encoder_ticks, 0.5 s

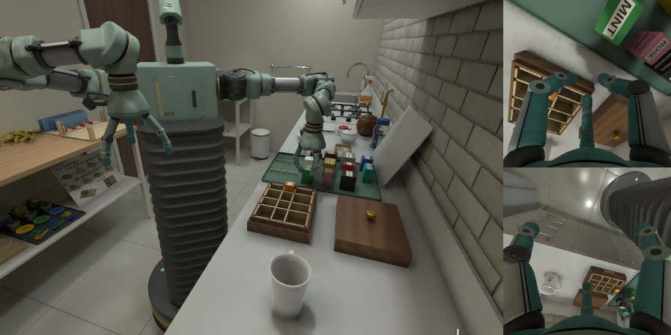R joints 108 33 -86 113 -112 119 86, 422 -121 283, 0 0 -100, -70 71 0, 142, tips 0 -82 146, 71 41 146, -71 41 146. L joints 76 88 -83 126 -126 102 121, 320 435 107, 0 0 -100, -42 91 0, 37, tips 0 27 147, 23 -12 147, -23 -13 146. Torso joints 462. Base. Camera 1082 -7 533, -86 25 -44, 27 96 1
3275,2422,1071,3329,778,3405,3027,142,0,-82,146,71,41,146,-71,41,146,2916,3052,1105,3485,611,3214,3428,37,0,27,147,23,-12,147,-23,-13,146,462,0,0,2048

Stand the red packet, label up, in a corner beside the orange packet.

3276,2422,1070,3327,778,3406,3024,142,0,-82,146,71,41,146,-71,41,146,2943,3210,1054,3305,676,3152,3105,38,0,27,147,23,-13,146,-23,-13,146,462,0,0,2048
